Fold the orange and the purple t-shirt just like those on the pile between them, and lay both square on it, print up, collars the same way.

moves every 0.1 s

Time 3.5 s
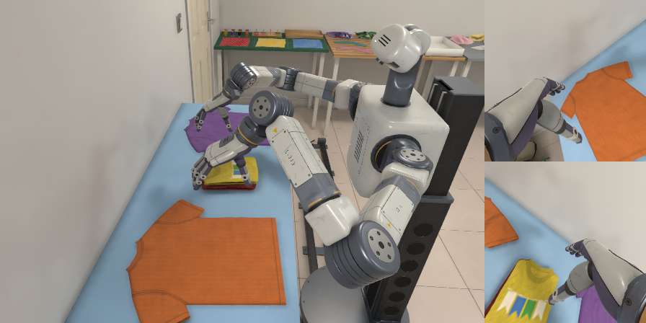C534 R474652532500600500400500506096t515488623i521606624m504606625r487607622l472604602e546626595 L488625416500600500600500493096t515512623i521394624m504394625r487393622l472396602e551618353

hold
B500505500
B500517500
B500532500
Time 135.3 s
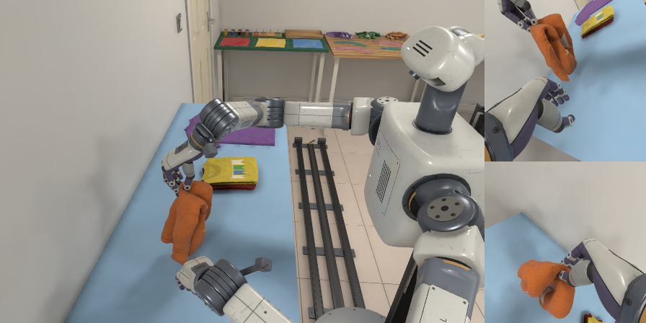C534 R459640425500600500400500495000t515536625i522551626m504551626r487547621l472549610e520619497 L478673374493599512547514413033t514477624i521429625m504429625r487428622l472427609e552635294

R501499501500495500500
R501498502500492500500
R502498503500490500500
R502498504500487500500
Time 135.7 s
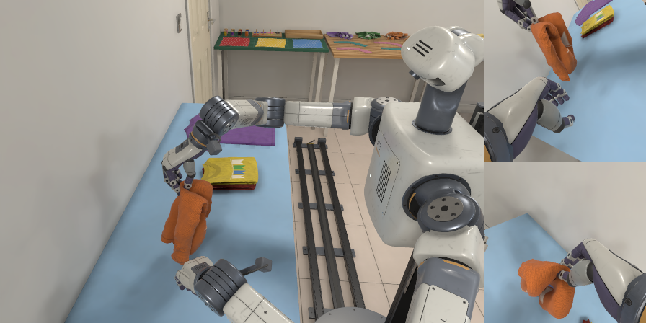C534 R460639426499600500401499485000t515536625i522551626m504551626r487547621l472549610e521620500 L478673374493599512547514413033t514477624i521429625m504429625r487428622l472427609e552635294

R502497504500485500500
R503497504500484500500
R503498505500483499500
R503498505500483499500
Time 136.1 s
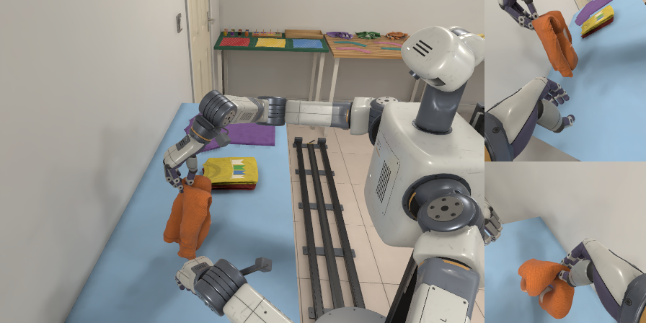C534 R461639428500600500406500466000t515537625i522551626m504551626r487547621l472549610e522621504 L478673374493599512547514413033t514477624i521429625m504429625r487428622l472427609e552635294

R503497505500483500500
R503498505500483500500
R503497505500482500500
R502498505499482500500
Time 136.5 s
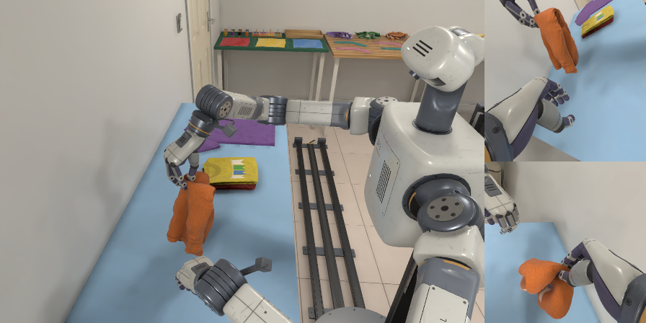C534 R462637430500600500419500441000t515537625i522551626m504551626r487547621l472549610e523622508 L478673374493599512547514413033t514477624i521429625m504429625r487428622l472427609e552635294

R503498506499483500500
R503498506500483500500
R503498506501482500500
R503499506501482499500
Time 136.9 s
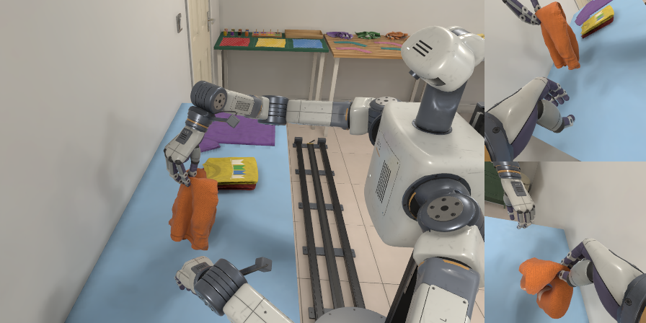C534 R463637432500600500434500425000t515537625i522551626m504551626r487547621l472549610e524623509 L478673374493599512547514413033t514477624i521429625m504429625r487428622l472427609e552635294

R504499506501481499500
R504498506501481499500e499496499
R503498506501481499500e499496498
R503498506502482499500e498495496
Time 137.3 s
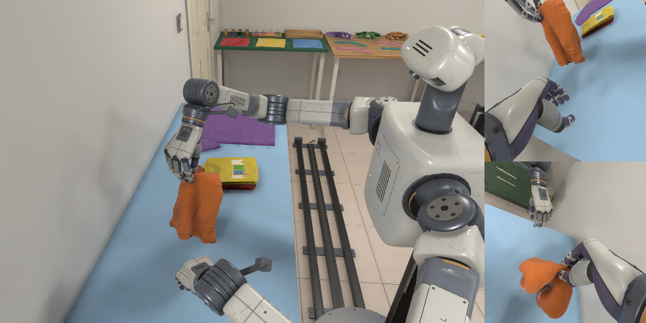C534 R465636435501600501456501410000t515537625i522551626m504550626r487547621l472549610e524622509 L478673374493599512547514413033t514477624i521429625m504429625r487428622l472427609e552635294

R504499506503482499500
R504498506503481499500
R503499507502481499500
R503499507503482500500
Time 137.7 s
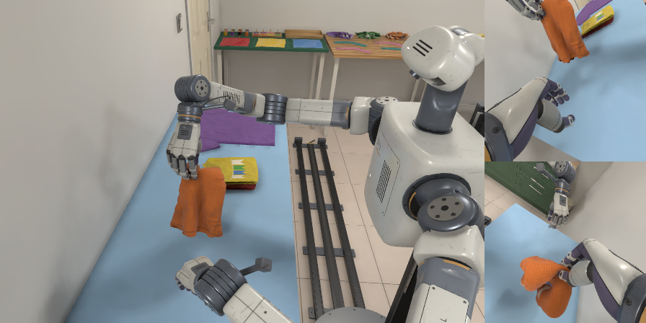C534 R466636437501600505482505402000t515537625i522551626m504550626r487547621l472549610e523620506 L478673374493599512547514413033t514477624i521429625m504429625r487428622l472427609e552635294

R503499506503482500500
R503499506503482500500
R503500506503482500500
R504499506503482500500
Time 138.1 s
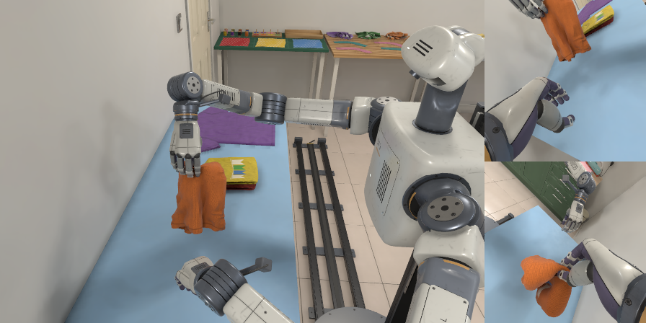C534 R468635440499600509511509401000t515537625i522551626m504550626r487547621l472549610e521618503 L478673374494599512547514413033t514477624i521429625m504429625r487428622l472427609e552635294

R504499507504481500500
R504499507504481501500
R504500506504482501500
R503500506504482502500e498487496
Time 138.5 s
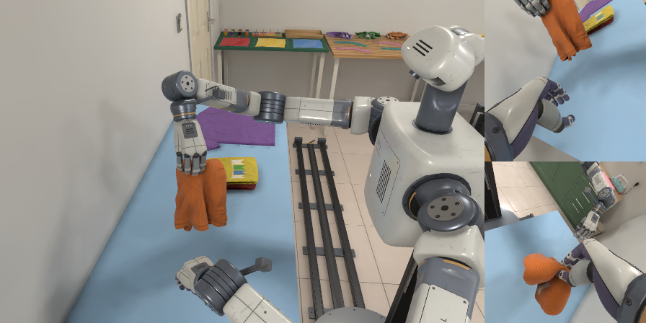C534 R469635443495599514536515408000t515537625i522551626m504550626r487547621l472549610e520616499 L478673374493599512547514413033t514477624i521429625m504429625r487428622l472427609e552635294

R503499507504482502500e499483500
R503499507504482502500e500482500 Le499498500
R503499507504482502500e501484500
R503500506504482502500e501486500 Le500502500
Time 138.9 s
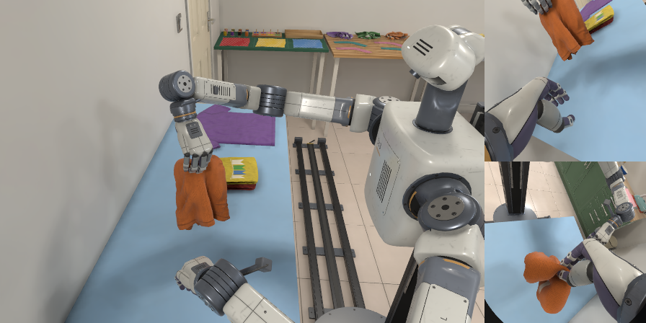C534 R470635446488598517558521421000t515537625i522551626m504550626r487547621l472549610e520609499 L478673374494599512547514413033t514477624i521429625m504429625r487428622l472427609e552634294

R503499506503482503500e501486501
R502500506503483503500e502488501 L501501500
R501499506502483503500e502485502
R501500506502483502500e503485502
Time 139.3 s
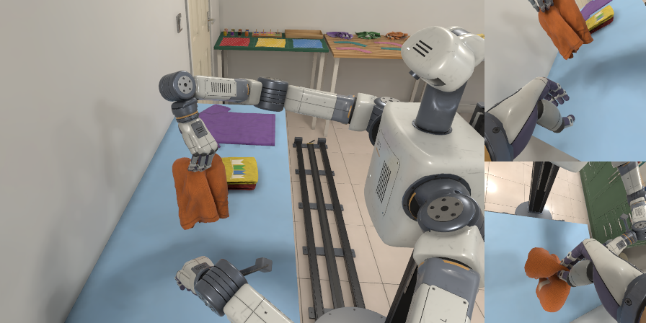C534 R470635449479596517575527439000t515537625i522551626m504550626r487547621l472549610e521604500 L478673374494599512547514413033t514477624i521429625m504429625r487428622l472427609e552635294

R502499506502483503500e503484503
R502501506502483503500e503487503
R501500506502482503500e503486502
R501500505502483503500e503486502
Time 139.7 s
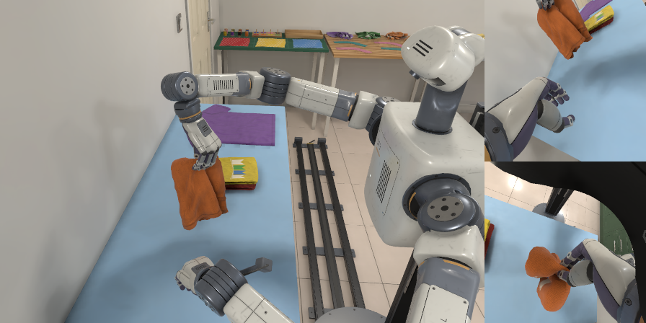C534 R471635451472595513586531460000t515537625i522551626m504550626r487547621l472549610e522598501 L478673374494599512547514413033t514477624i521429625m504429625r487428622l472427609e552635294

R501500505502483503500e504487503
R501500505501483503500e504491505
R501500506500483504500e503491506
R501500506500484503500e505490507
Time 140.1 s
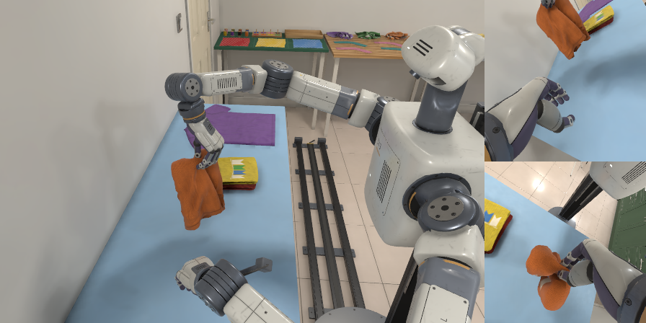C534 R471635453464593507592536483000t516537625i522551626m504550626r487547621l472549610e523593503 L478673374493599512547514413033t514477624i521429625m504429625r487428622l472427609e553635294

R501500505501486503500e504492505
R501499503501488503500e503496505
R501500503500490502500
R500499502500492501500
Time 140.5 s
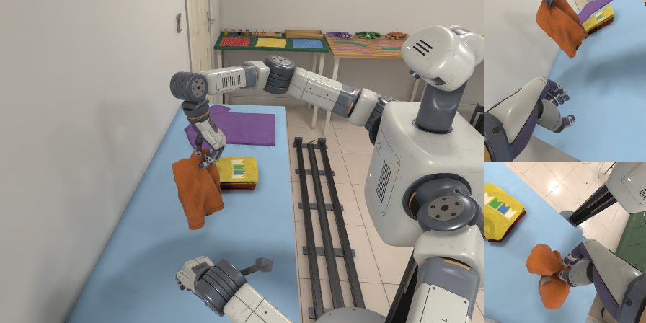C534 R471635454460592500592540500000t516537625i522551626m504550626r487547621l472549610e525591505 L478673374493599512547514413033t514477624i521429625m504429625r487428622l472427609e553635294

R500500502500494501500
hold
R500500500
hold
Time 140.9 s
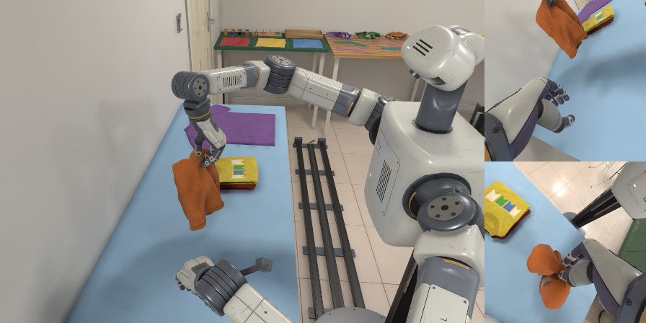C534 R471635455459591498591541505000t516537625i522551626m504550626r487547621l472549610e525591505 L478673374494599512547514413033t514477624i521429625m504429625r487428622l472427609e553635294

hold
hold
hold
hold
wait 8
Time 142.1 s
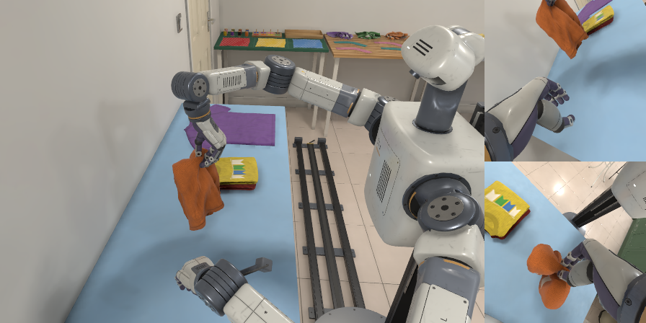C534 R471635455459591498591541504000t516537625i522551626m504550626r487547621l472549610e525591505 L478673374493599512547514413033t514477624i521429625m504429625r487428622l472427609e552635294

R497500498
R494501495500500501500
R490502492500500502500
R487503490500499502500
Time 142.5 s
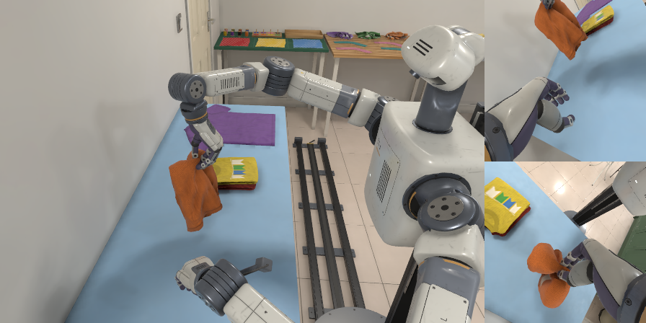C534 R468635453458591498591542504000t516537625i522551626m504550626r487547621l472549610e524591503 L478673374493599512547514413033t514477624i521429625m504429625r487428622l472427609e552635294

R483505488500499503500
R482507486500500504500
R481508486500500504500
R481509486499500504500
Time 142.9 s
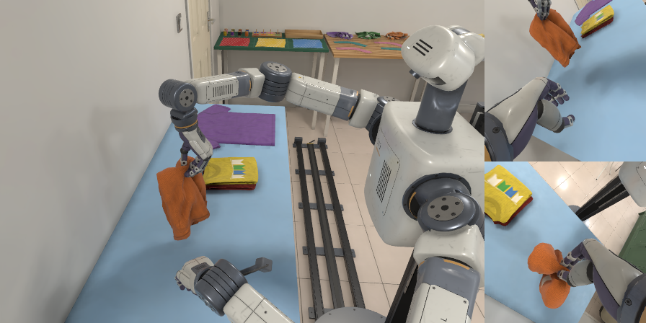C534 R461638448454589498589546505000t516537625i522551626m504550626r487547621l472549610e521593495 L478673374493599512547514413033t514477624i521429625m504429625r487428622l472427609e552635294

R482510486499499505500
R483512486500499505500e497503483
R483513487500499505500e497504483
R482515486500499506500e497506483
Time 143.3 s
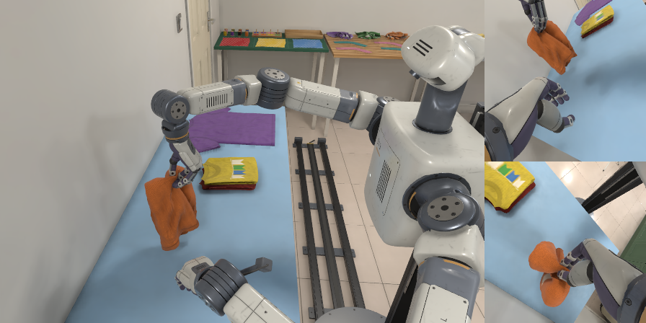C534 R453644442448585497585552505000t516537625i522551626m504550626r487547621l472549610e519595487 L478673374493599512547514413033t514477624i521429625m504429625r487428622l472427609e552635294

R483518487500499506500
R485519488499499506500
R493519492499499506500
R501517496499499505500
